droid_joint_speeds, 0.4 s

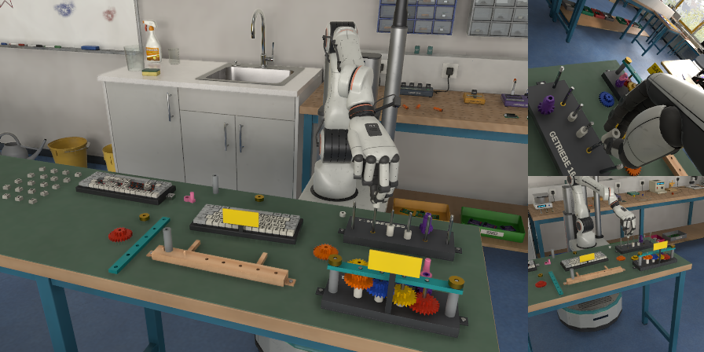R joints -16 -21 124 2 46 -34, 478 179 986, 3 2 -100, 86 51 4, 6, tips 21 52 176, 33 80 177, 9 79 178, -14 61 79, -31 59 72. Torso joints 361. Base. Camera 1560 249 1513, -86 -30 -41, -32 95 0

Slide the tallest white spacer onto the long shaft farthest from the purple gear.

[0.00, 0.00, 0.02, 0.02, -0.02, -0.01, 1.00, 0.000, 0.000, 0.000, 0.000, 0.000, 0.000, 0.000, 0.000, 0.000, 0.000, 0.000, 0.000, 0.000, 0.000, 0.000, 0.000, 0.000, 0.000, 0.000]
